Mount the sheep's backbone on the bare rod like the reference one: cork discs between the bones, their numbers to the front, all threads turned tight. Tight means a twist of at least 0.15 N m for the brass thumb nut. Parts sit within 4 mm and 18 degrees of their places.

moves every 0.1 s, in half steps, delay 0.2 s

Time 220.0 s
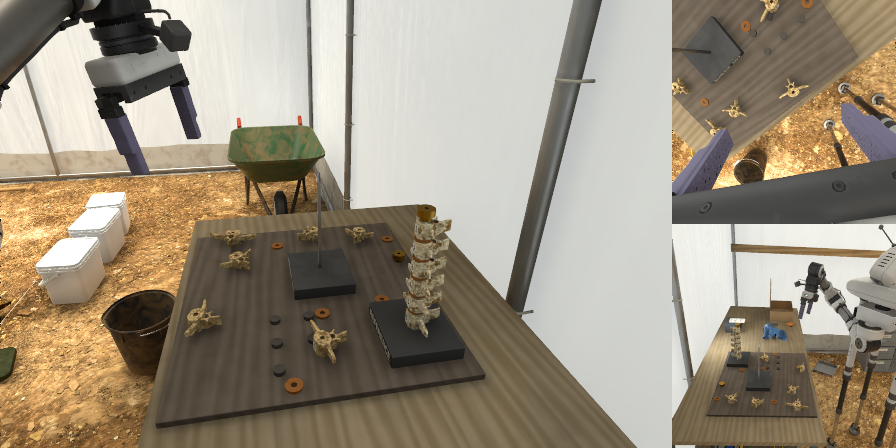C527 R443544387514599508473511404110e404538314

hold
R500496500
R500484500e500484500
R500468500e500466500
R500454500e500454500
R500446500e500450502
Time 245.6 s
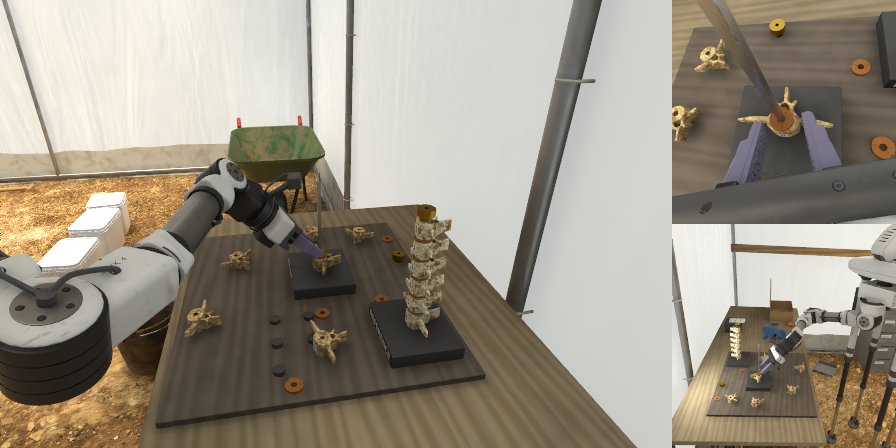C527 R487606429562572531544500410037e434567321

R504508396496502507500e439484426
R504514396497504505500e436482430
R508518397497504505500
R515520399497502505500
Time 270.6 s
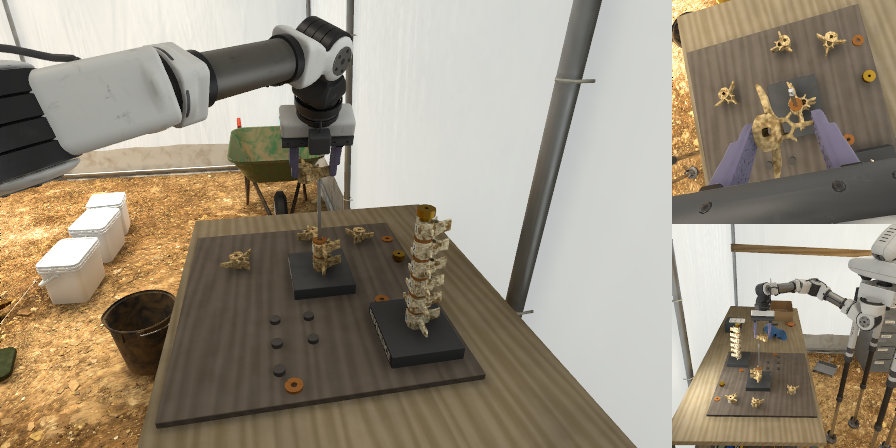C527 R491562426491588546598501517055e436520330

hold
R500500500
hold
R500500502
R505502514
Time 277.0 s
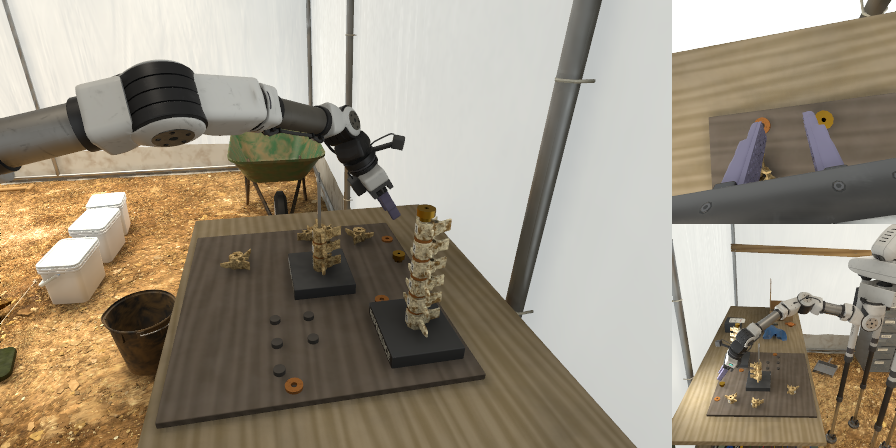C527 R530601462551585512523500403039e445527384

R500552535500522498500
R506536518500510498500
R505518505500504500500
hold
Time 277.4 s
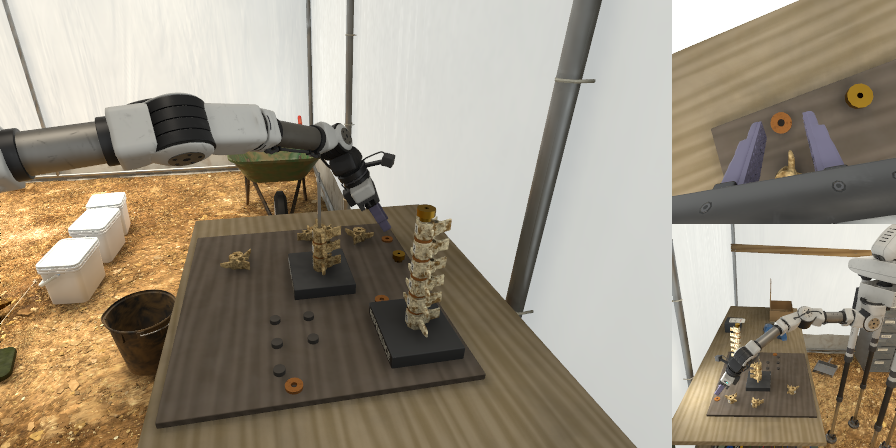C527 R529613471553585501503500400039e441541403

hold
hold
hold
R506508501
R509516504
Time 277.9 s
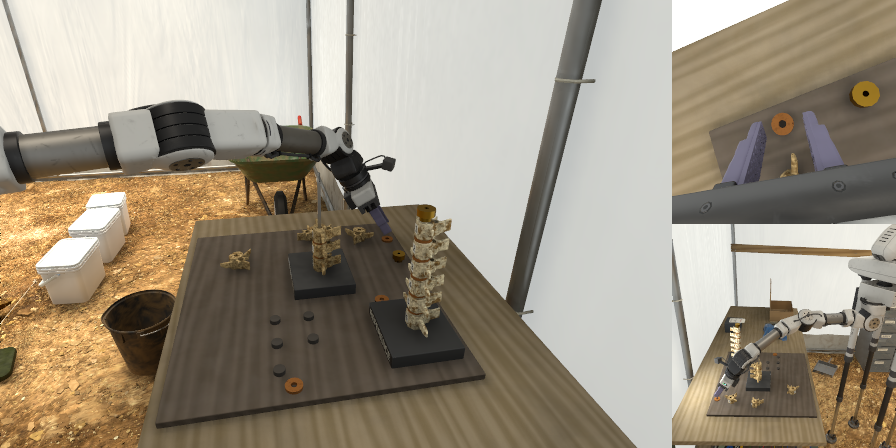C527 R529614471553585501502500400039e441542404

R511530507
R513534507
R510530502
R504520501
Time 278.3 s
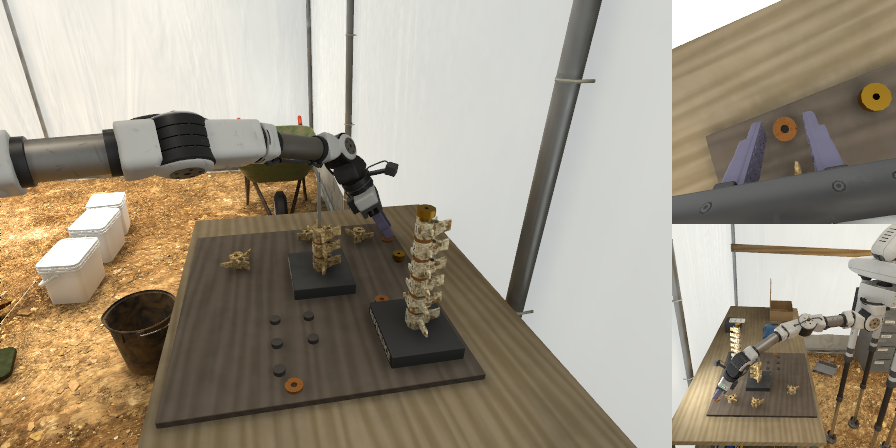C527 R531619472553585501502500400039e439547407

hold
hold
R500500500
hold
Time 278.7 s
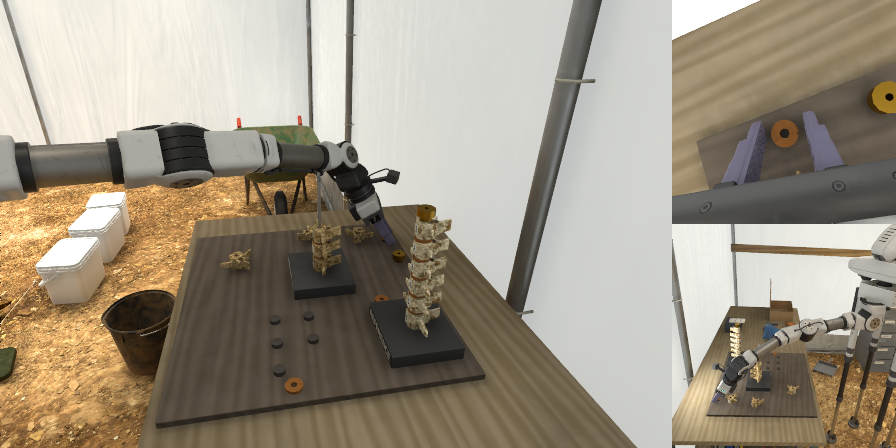C527 R532622473553585501502500400039e437552410

R500500500500500500461
hold
hold
hold
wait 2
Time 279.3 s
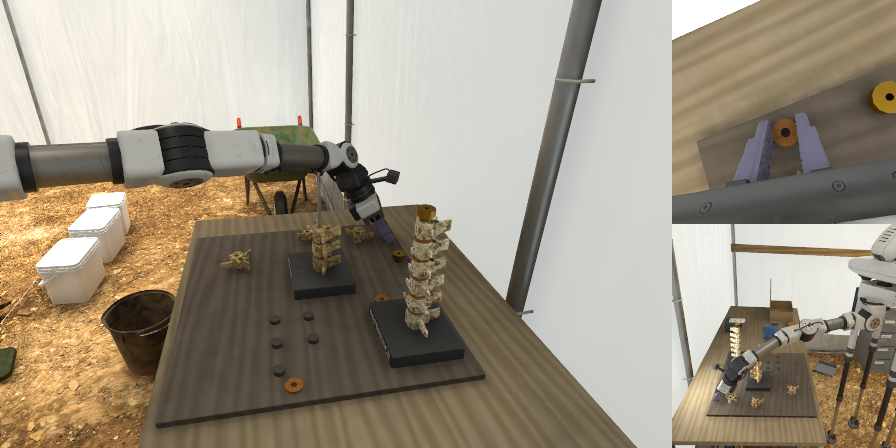C527 R532622473553585501502500400024e438552410

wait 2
R499476498
R497450497
R487420487500498500500
R475406474500494500500
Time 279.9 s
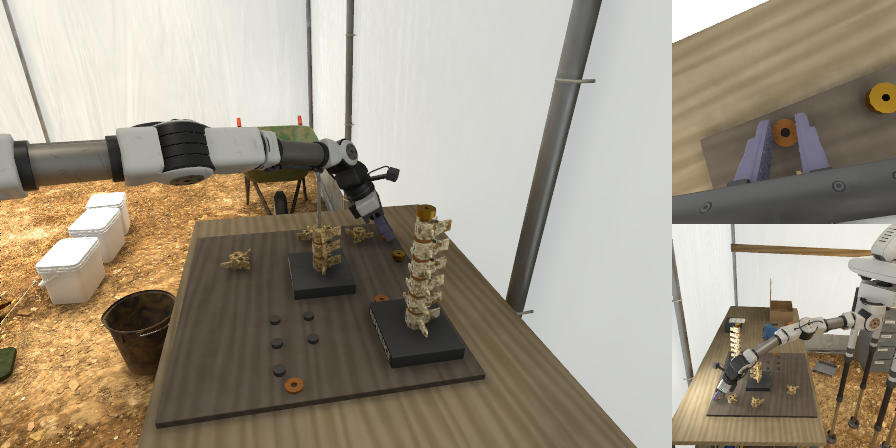C527 R532619473553585501502500400024e438550409

R466398461500486500500
R457402457500480502500
R453406454500478502500e506418395
R453408454500478502500e503444392
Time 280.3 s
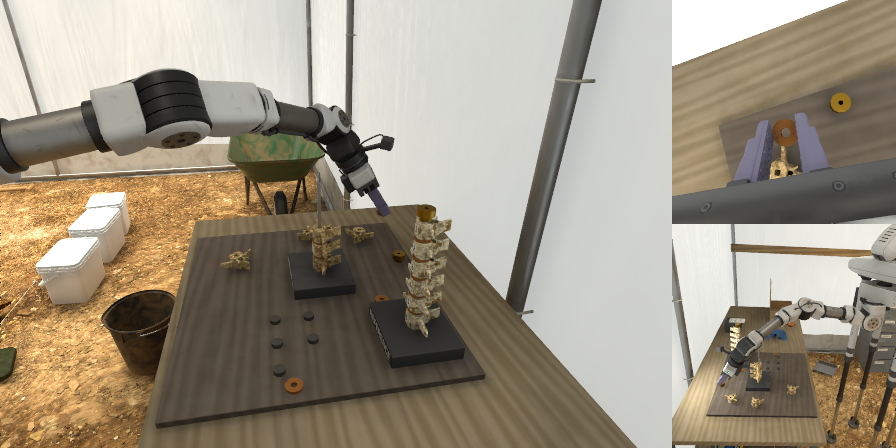C527 R526599466553584505509500400024e443530395

R452410452500478500500e499460391
R446414448500478500500e495476388
R439424443500478500500e494494384
R436432438501478502500e494514384
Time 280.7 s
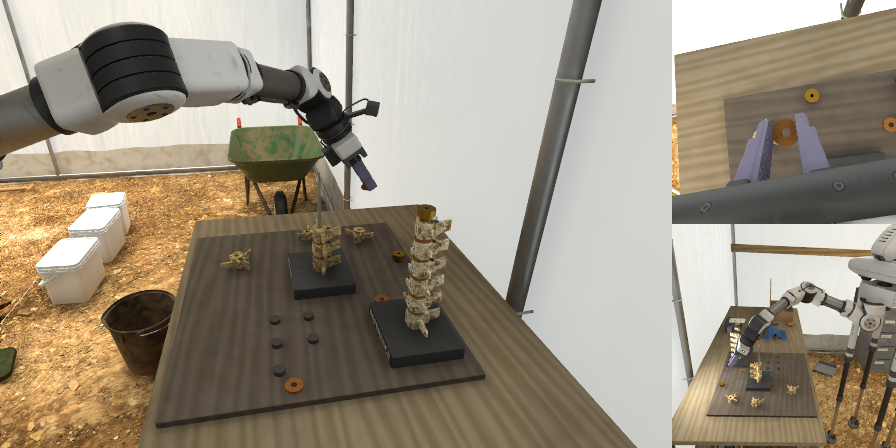C527 R516580456552585513525499403024e443516372

R439440434501480502500e487516390
R445448436500482500500e477498406
R457464449500486500500e477490431
R469476464e486502454
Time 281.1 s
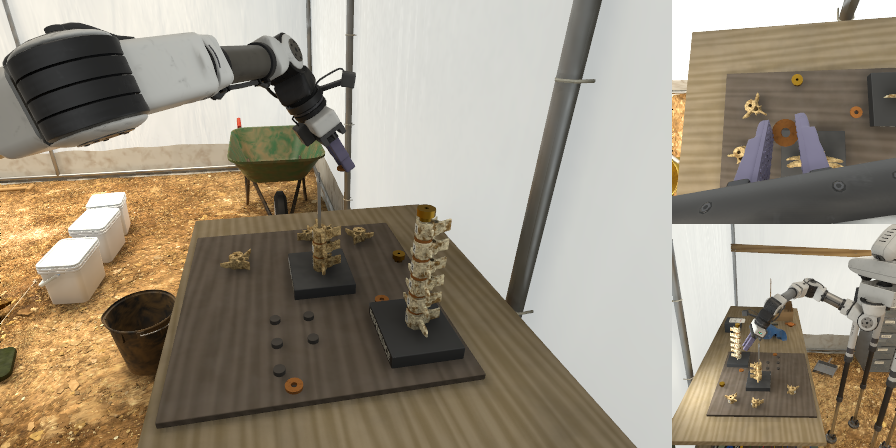C527 R501565441549585522541500409024e440516343

R486490482500498502500e497512479
hold
hold
hold
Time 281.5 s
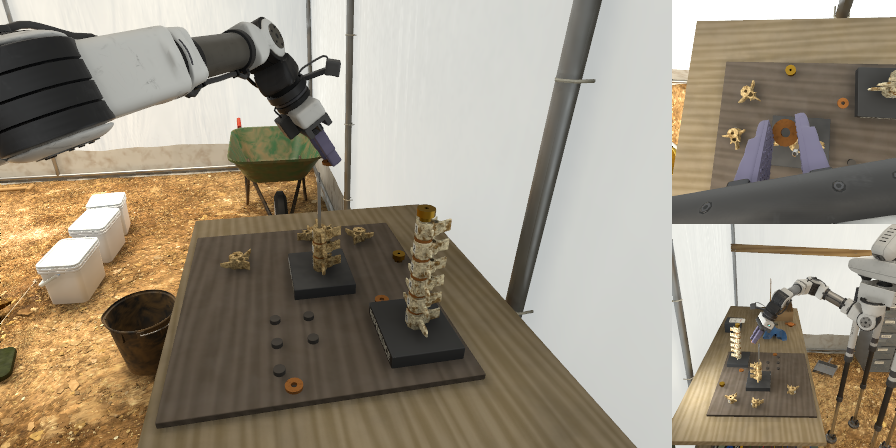C527 R497562436547585523544500410024e438517337

R488502491
R477504484
R475506484
R480506487
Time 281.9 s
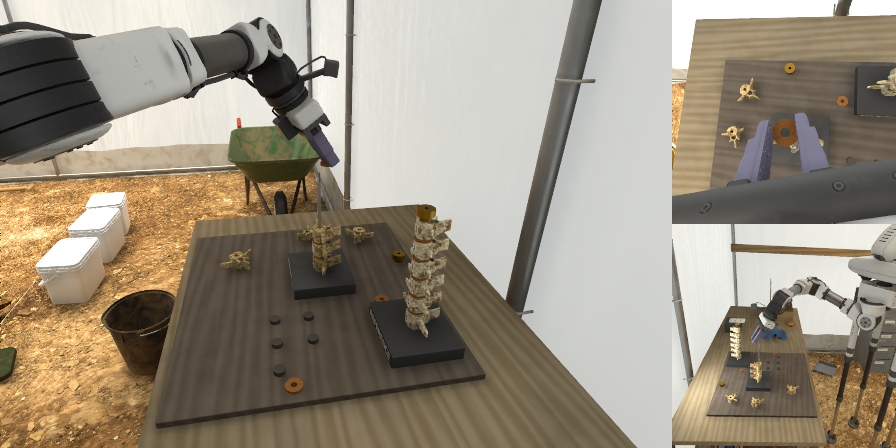C527 R495563435548585523544500410024e437516335

R489508493
R497510497
R500514500
R500516500
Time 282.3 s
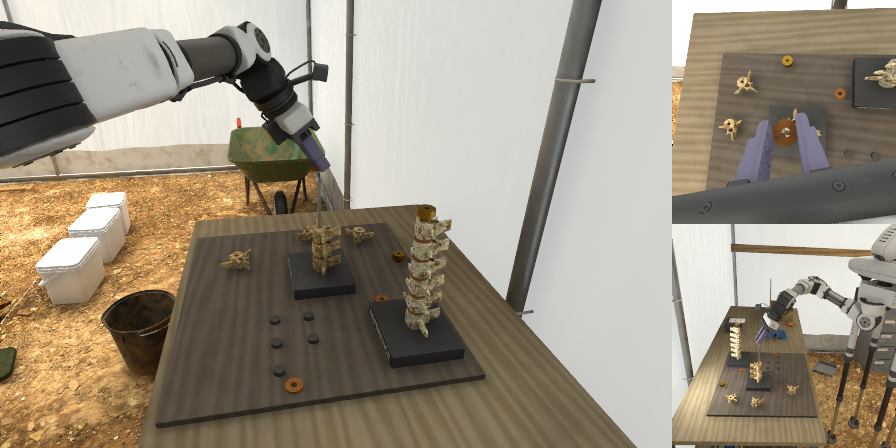C527 R492564433548585523544500410024e436516333

R500520500
R500524500
R500528500
R500534500
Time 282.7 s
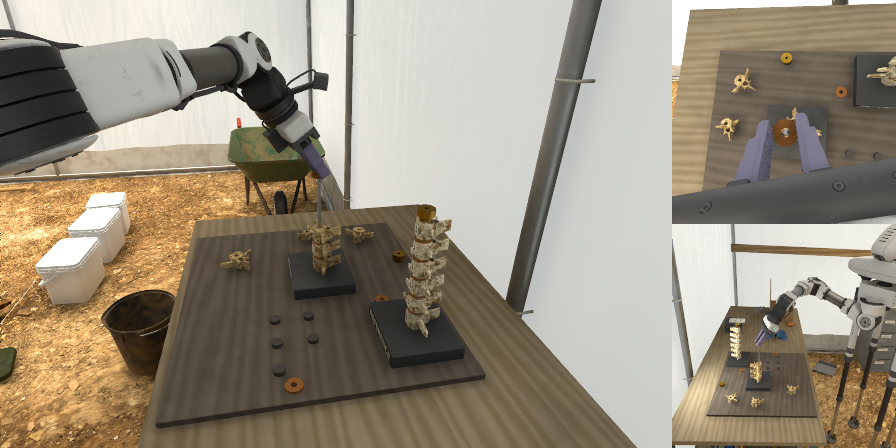C527 R492568433547585523544500410024e437518333

R500550500
R500564500
R500574500
R500572500
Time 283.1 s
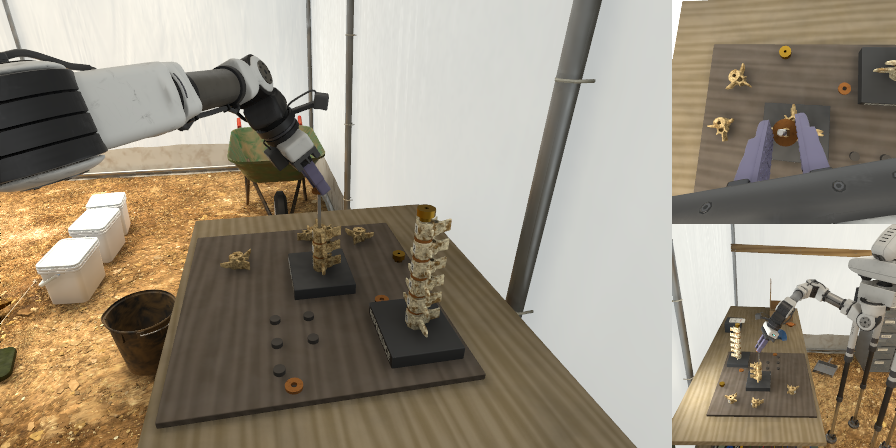C527 R492577433547585523544500410024e438521332

R500558500
R500540500
R500524500
R500514500
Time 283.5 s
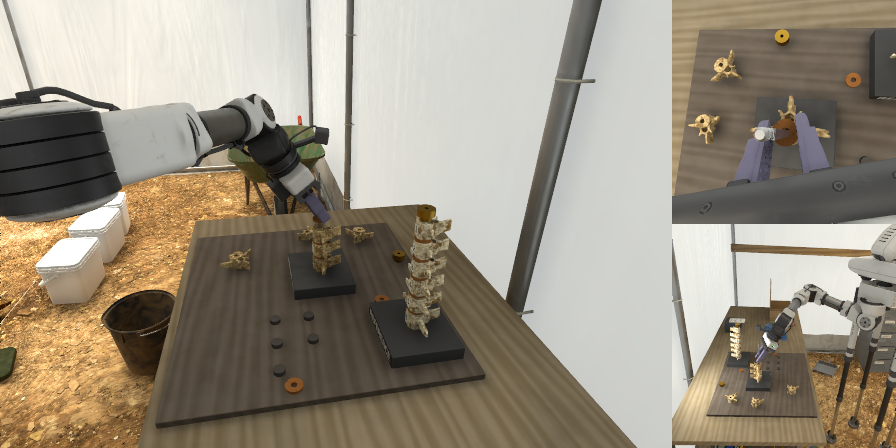C527 R492592433547585523544500410024e440529332

hold
hold
R500500500
hold
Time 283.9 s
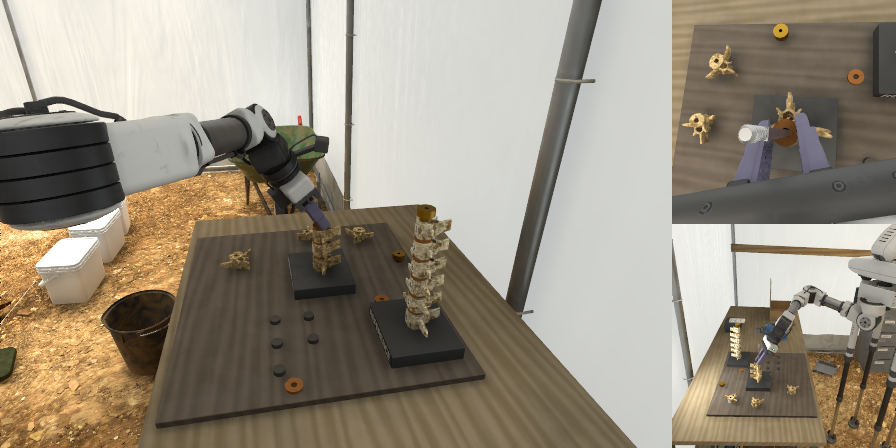C527 R492593433547585523544500410024e440530332

R500500500500500500511
hold
hold
hold
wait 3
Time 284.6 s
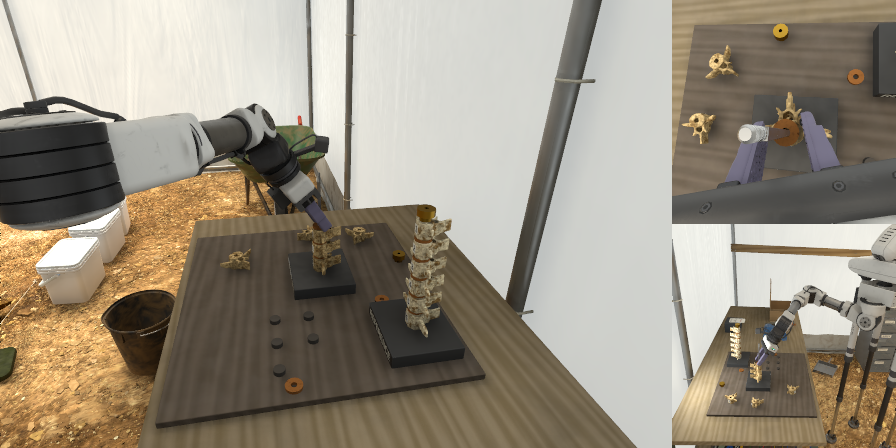C527 R492593433547585523544500410035e440530332

hold
R487488495
R469478491500498500500
R446486494500492500500
R428506502498484501532
R413530511497474503500
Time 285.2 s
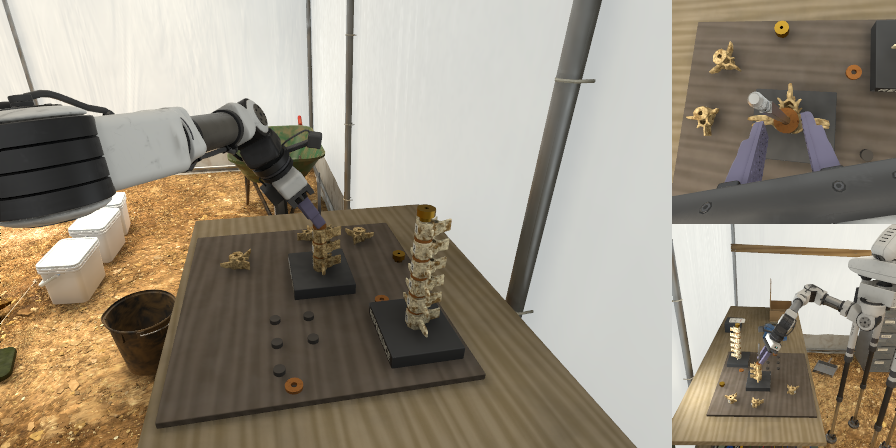C527 R486590432547585525546500411035e438528329

R406548515497466505500
R402558516497462505500
R404558516497464505500
R410556518497470505500
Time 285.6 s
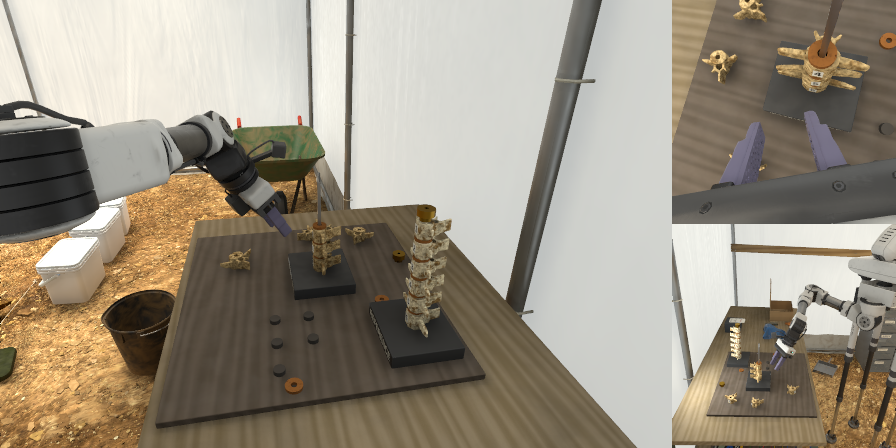C527 R466599434538587532565500424056e437531326

R419554520497478503500e512520519
R440544519498488501500
R464530514
R482514506
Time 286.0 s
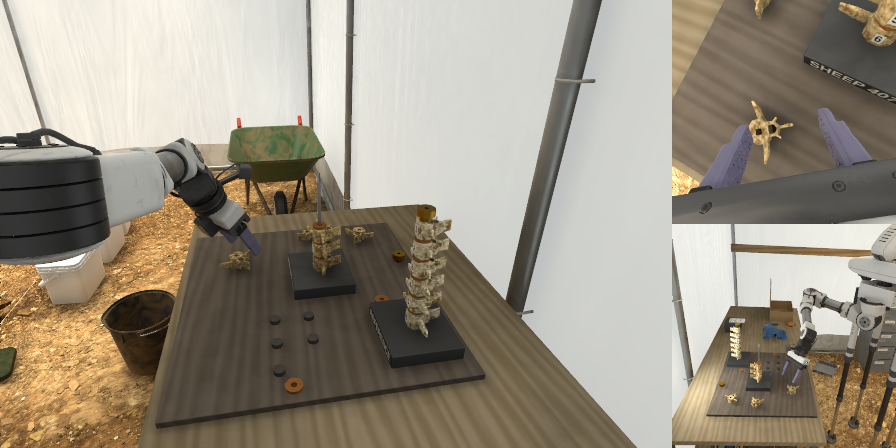C527 R450610437530588536577500436067e439535327

hold
hold
hold
R503506503
R505512505
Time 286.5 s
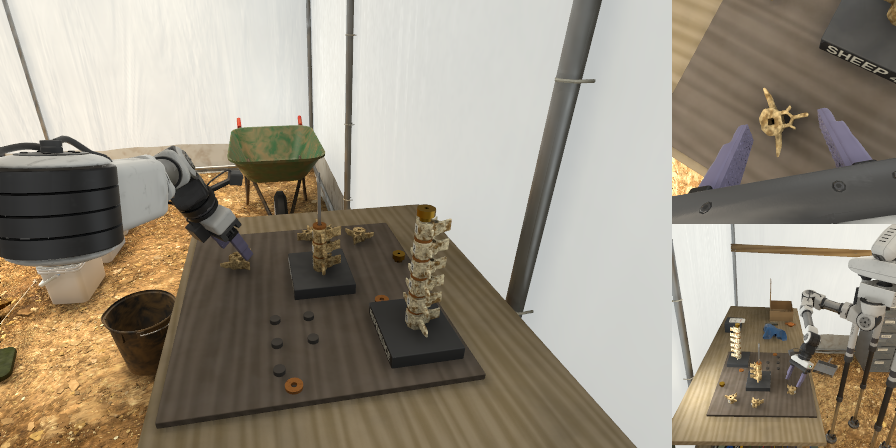C527 R447612439530588536577500436067e440538330

R506522508
R506530508
R503532505
R501528502
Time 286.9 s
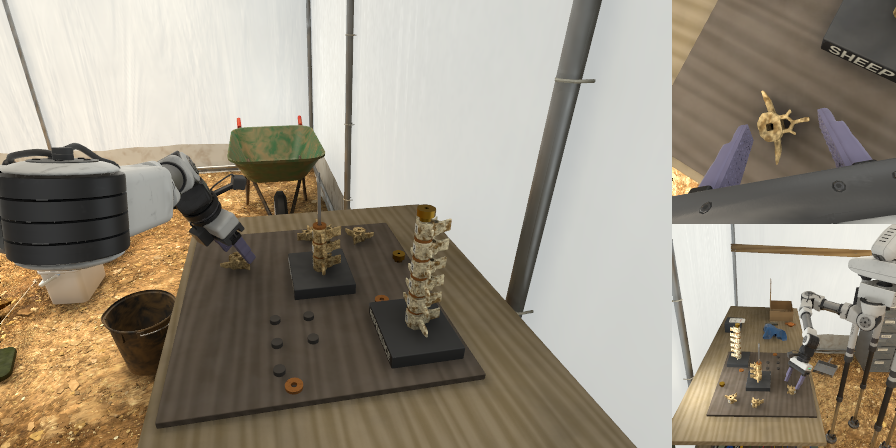C527 R448616440530588536577500436067e441539331

R500520502
R500514502
R500508500
hold
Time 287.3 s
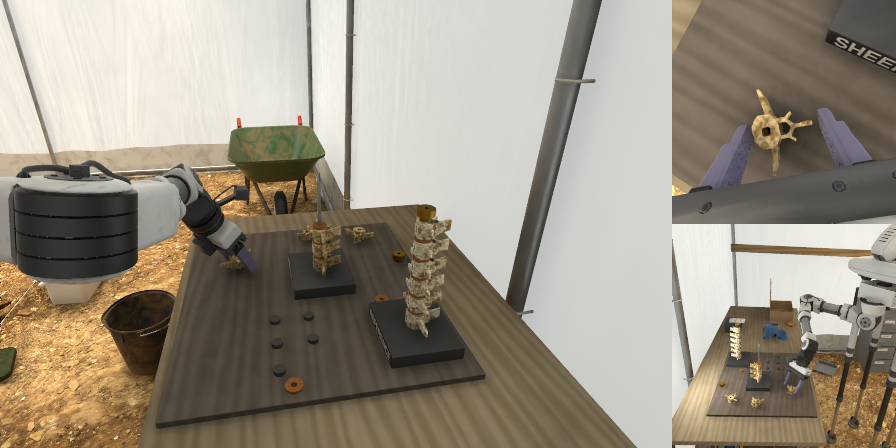C527 R448621440530588536577500436067e442544332

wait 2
R500500500500500500460
R500500500500500500460
R500500500500500500460
hold
R500500500500500500460
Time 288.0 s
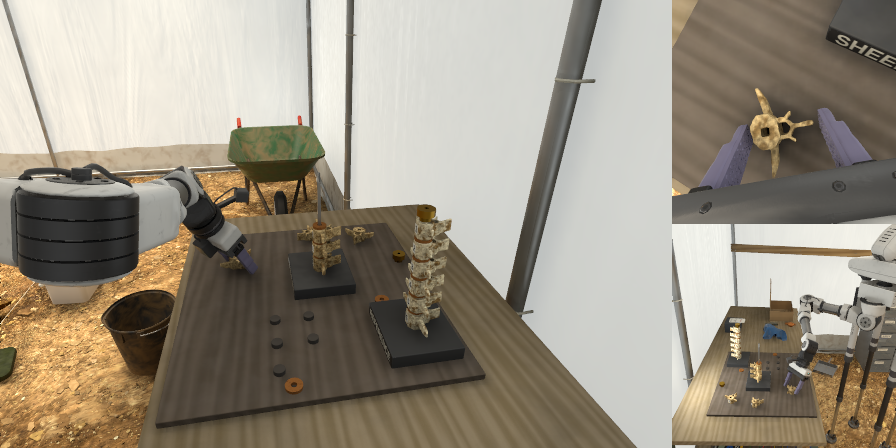C527 R448622440530588536577500436063e442544333

R500500500500500500490
R500500500500500500490
R500500500500500500490
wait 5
R500476500500498500500
R504450501500494500500
R516426500500484500500
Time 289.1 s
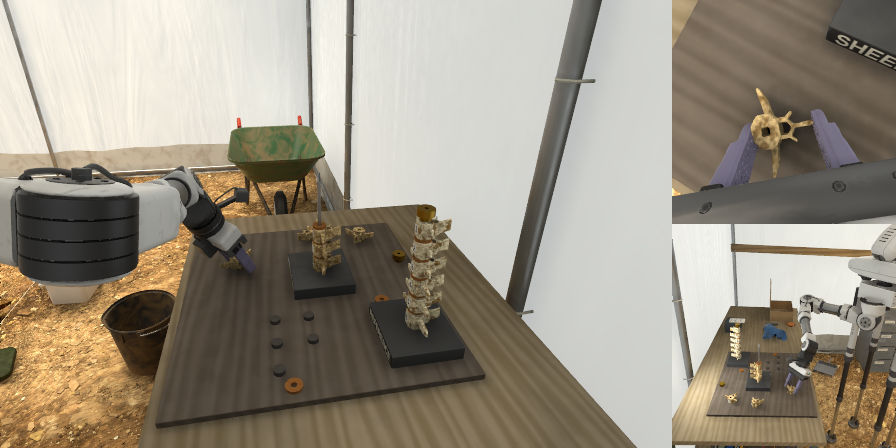C527 R448622440530588536577500436054e442544333

R531412499500472500500
R541406499500464500500
R545408502500462500500
R549410503500460500500
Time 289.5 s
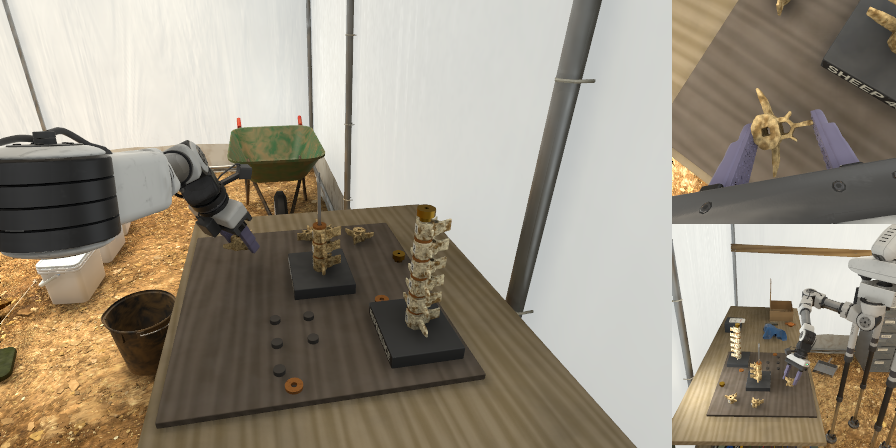C527 R453605440524588540586500448054e438531328

R549410503500460500500
R548412505500460500500
R548414505500460500500
R553416502500460500500
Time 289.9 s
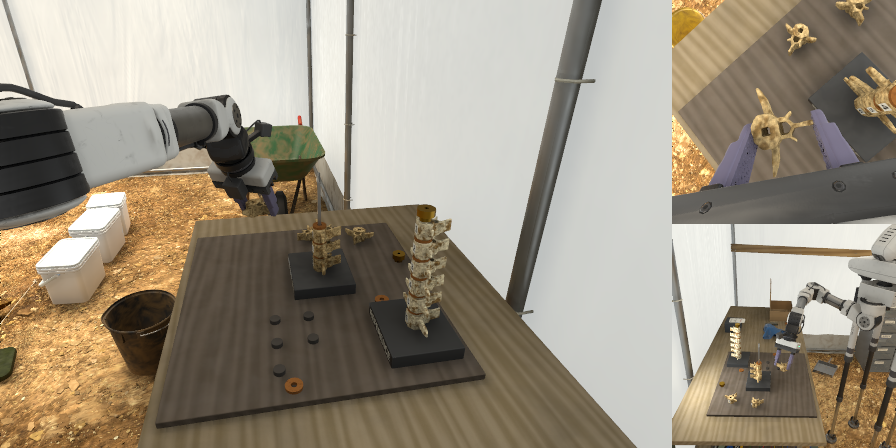C527 R463585441512588545597500475054e436527326

R557420495500462500500
R561432484500464498500
R564448474499468498500
R552466471498478500500
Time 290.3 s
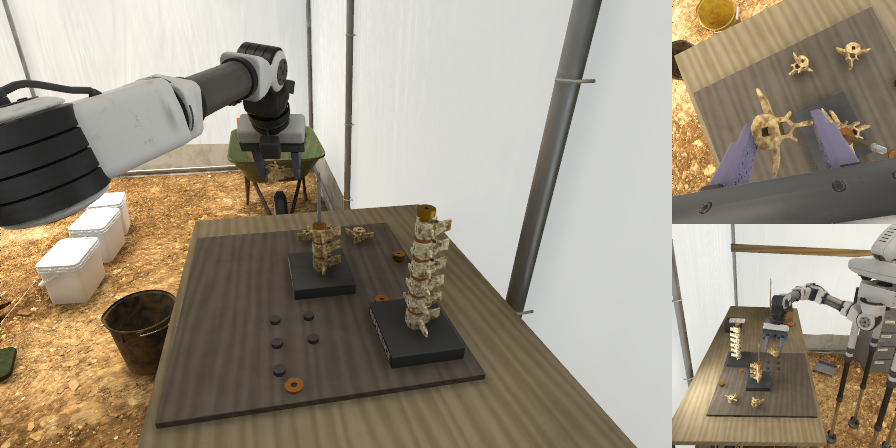C527 R473569441500588547600500500054e439528330

R536482478500488500500
R518492486
R505498495
hold
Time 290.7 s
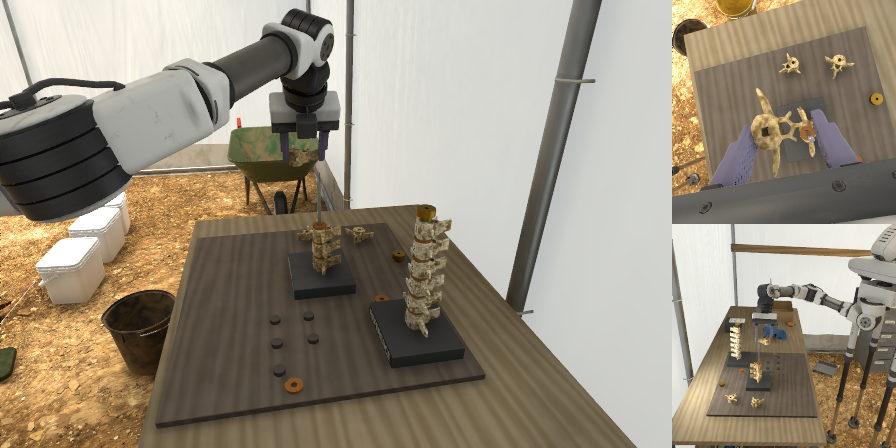C527 R484561436492588546598500517054e441528334

hold
hold
R511502496
R522502493
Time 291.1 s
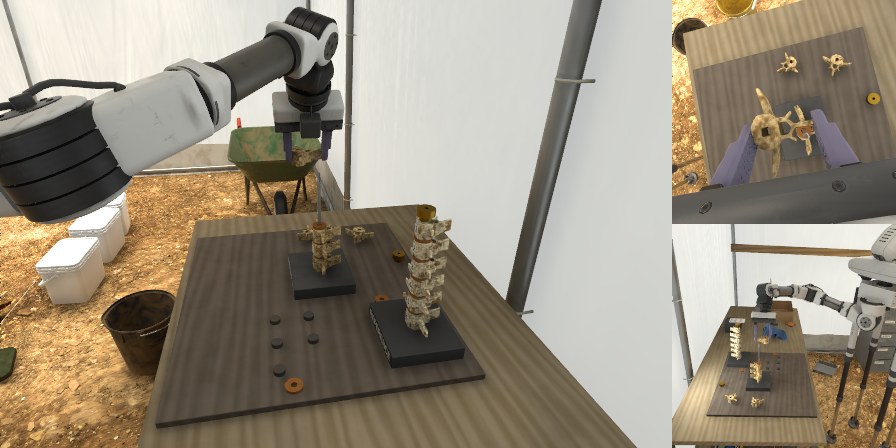C527 R485561436492588546598500518054e441528334

R533504491
R537504492
R530504493
R522506493
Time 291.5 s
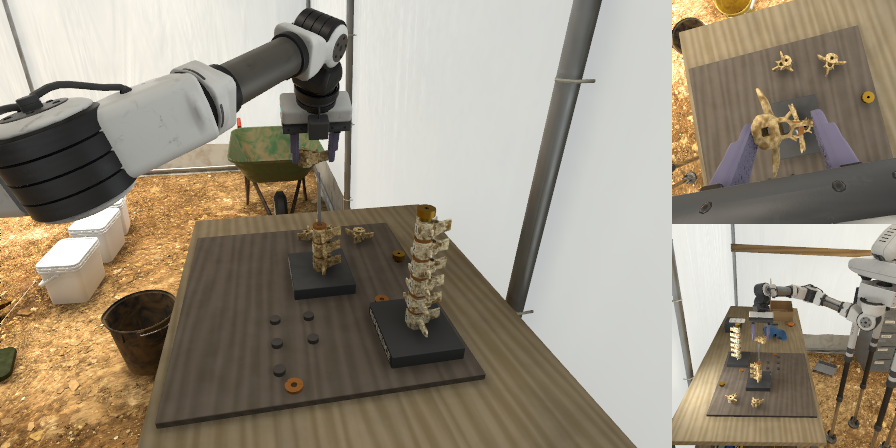C527 R490561434492588546598500518054e442529337

R513508497
R504510499
R500512500
R500516500
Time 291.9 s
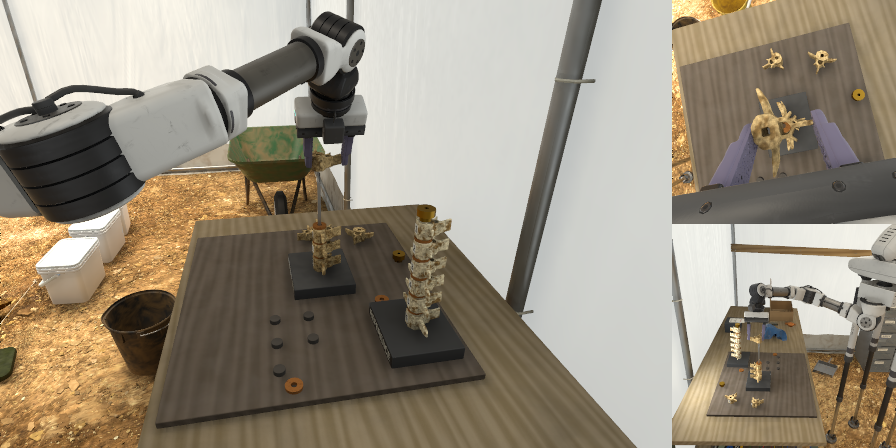C527 R494563433492588546598500518054e442530338

R500520500
R500524500
R500528500
R500534500
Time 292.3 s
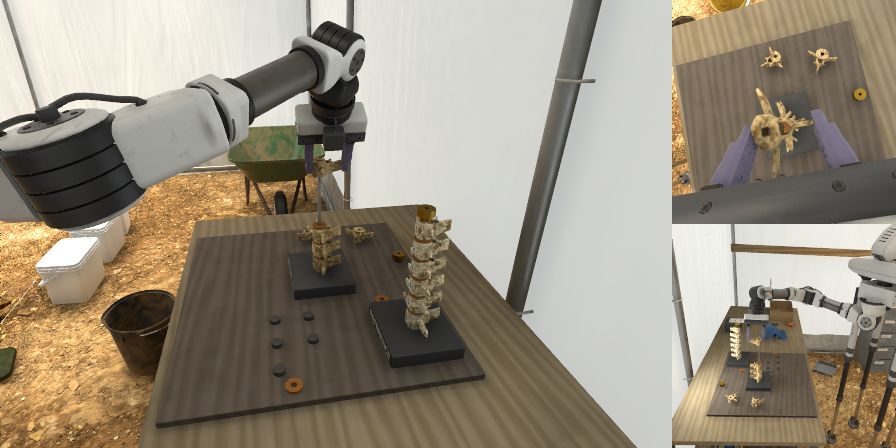C527 R494566433492588546598500518054e442533337

R500546500
R502560499
R502568499
R500566500
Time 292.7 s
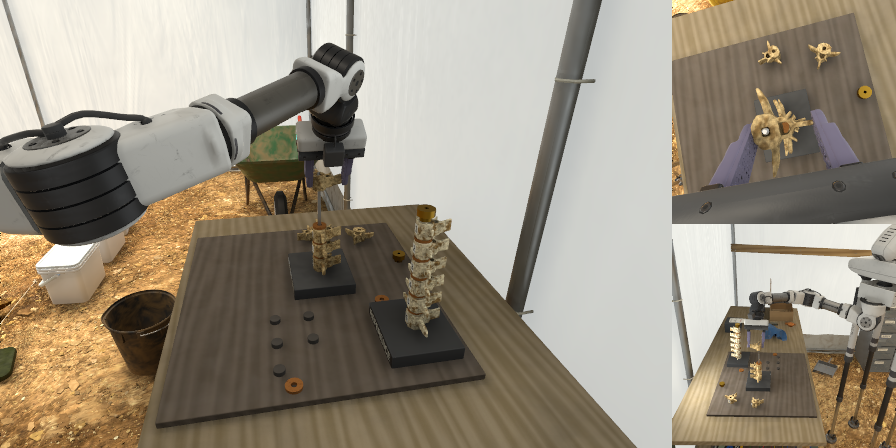C527 R494573433492588546598500518054e443536336

R500554500
R500540500
R500526500
R500514500
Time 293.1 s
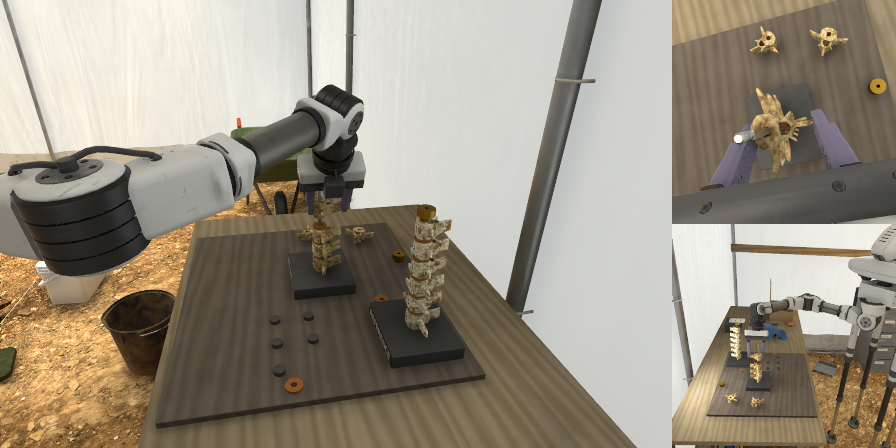C527 R494587433492588546598500518054e443543335

R500506500
hold
hold
hold
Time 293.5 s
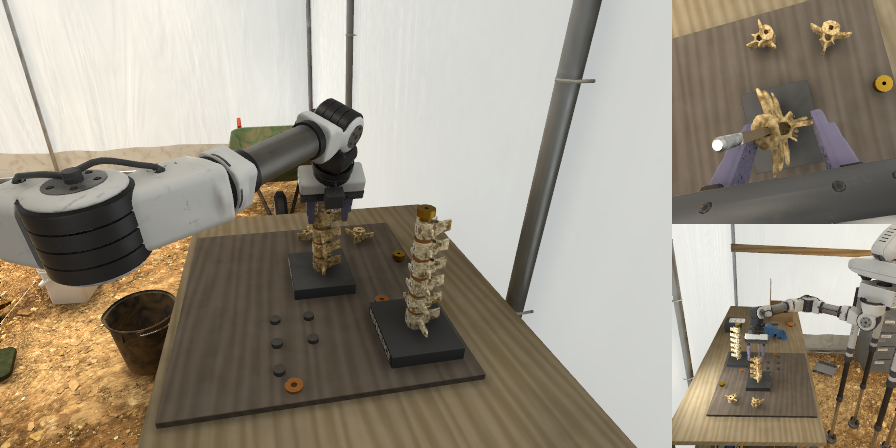C527 R494591433492588546598500518054e443545335

R500498500500500500511
hold
hold
hold
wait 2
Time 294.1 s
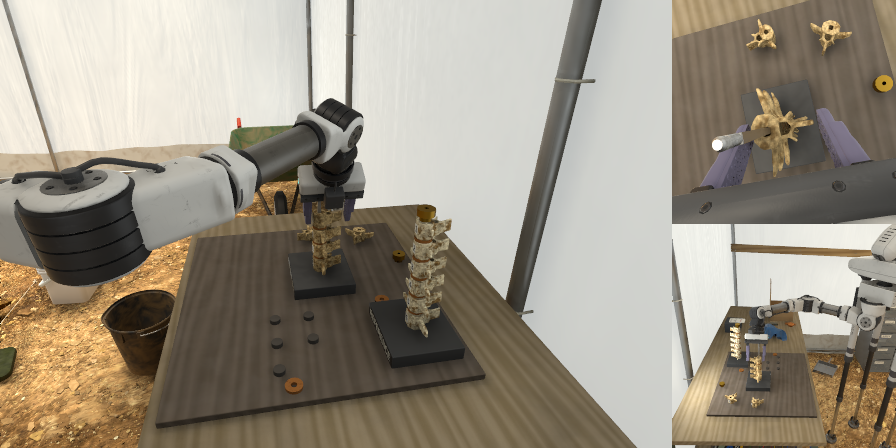C527 R494591433492588546598500518065e443545335

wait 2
R502488484
R502474466498504500500
R497470450498518500500
R490478444498530500474
R488488446498536500500
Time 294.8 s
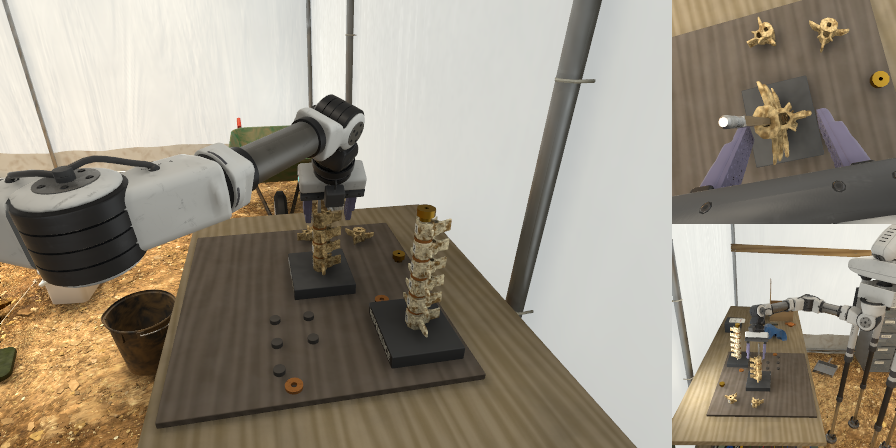C527 R495587429493589546599500515065e440542330

R487494452498538501500
R488498454498540501500
R486500456498540501500
R486502456498538501500
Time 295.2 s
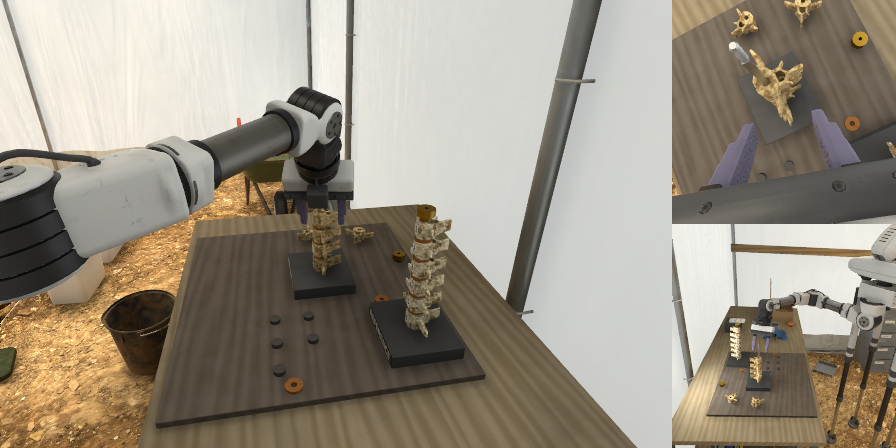C527 R492585418506589544599500488041e433537317

R486504454498538501500
R488506454498540501500
R488510454498540501500
R490514455498538501500
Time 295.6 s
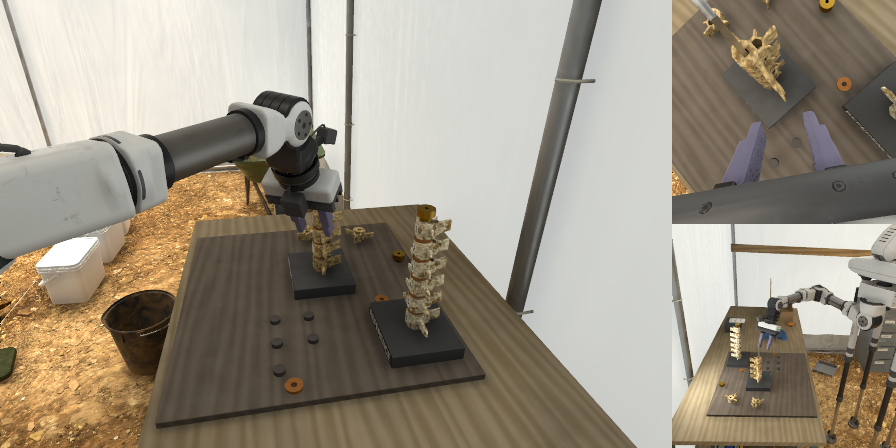C527 R489585408518590539591500459039e426531309

R494516454498538501500
R498520456498538501500
R499526459498538501500
R501530459500540502500
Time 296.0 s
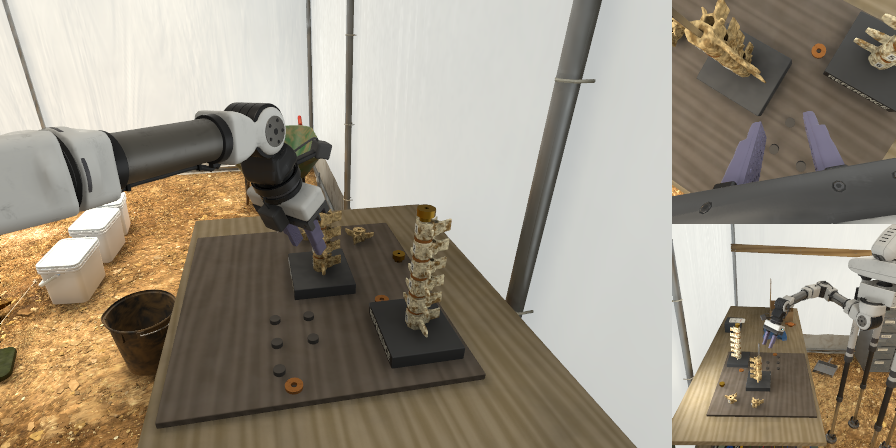C527 R488588398527591531576500435039e420527304

R501532459500540502500
R501530459498538501500
R501530461497538503500
R499530461499540504500
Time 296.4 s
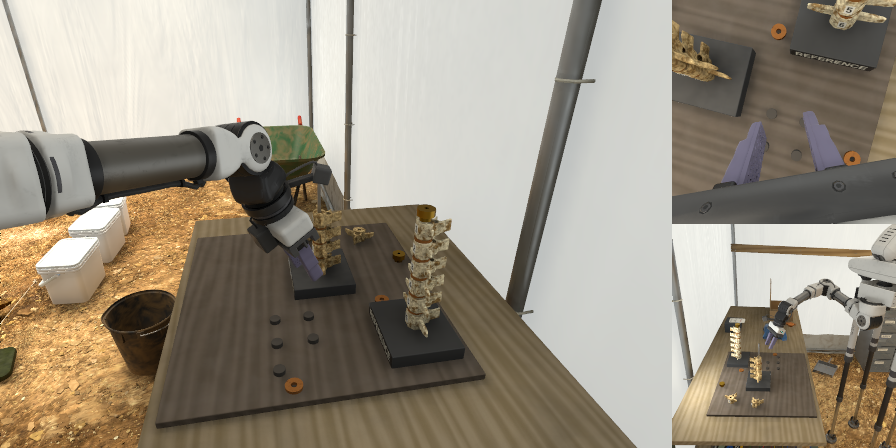C527 R488594390533591523557500418039e418525302

R497530460500540502500
R493528459500538502500
R493528459500538502500
R494528457499540504500
